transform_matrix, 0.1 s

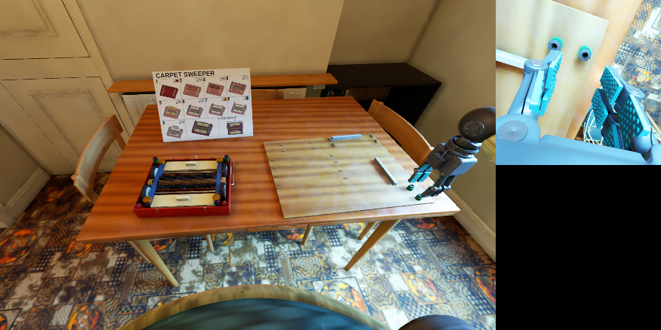R 475 -645 858, 1 2 -100, -100 3 -1, 49. Base. Head -8 44. Camera 131 -16 1376, 71 -10 -70, -15 -99 0
matrix: -0.026 -1.000 0.015 0.475 -1.000 0.026 0.016 -0.645 -0.017 -0.014 -1.000 0.858; gripper: 0.049
base: 0.000 0.000 0.000
head: -0.148 0.776

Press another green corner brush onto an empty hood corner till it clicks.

matrix: -0.025 -1.000 0.009 0.473 -1.000 0.025 0.004 -0.652 -0.005 -0.009 -1.000 0.850
